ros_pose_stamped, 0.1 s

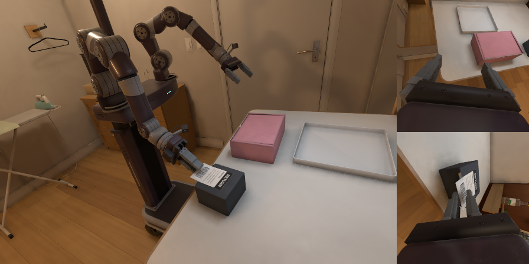R 511 -309 88, 84 -12 -52, 52 -8 85, 19. L 499 255 211, 75 -27 -61, -34 -94 -1, 94. Base. Camera 828 -715 502, -50 72 -48, 86 47 -18
right_pose: {position: {x: 0.5109, y: -0.3089, z: 0.0879}, orientation: {x: 0.660, y: 0.571, z: 0.320, w: 0.369}}
right_gripper: {position: 0.0188}
left_pose: {position: {x: 0.4992, y: 0.2546, z: 0.2112}, orientation: {x: 0.884, y: -0.156, z: 0.434, w: 0.073}}
left_gripper: {position: 0.0940}
base: {forward: 0.0000, left: 0.0000, turn_left: 0.000}

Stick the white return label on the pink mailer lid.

right_pose: {position: {x: 0.5124, y: -0.3091, z: 0.0947}, orientation: {x: 0.659, y: 0.571, z: 0.320, w: 0.369}}
right_gripper: {position: 0.0108}
left_pose: {position: {x: 0.4992, y: 0.2545, z: 0.2112}, orientation: {x: 0.884, y: -0.156, z: 0.434, w: 0.074}}
base: {forward: 0.0002, left: 0.0000, turn_left: 0.000}
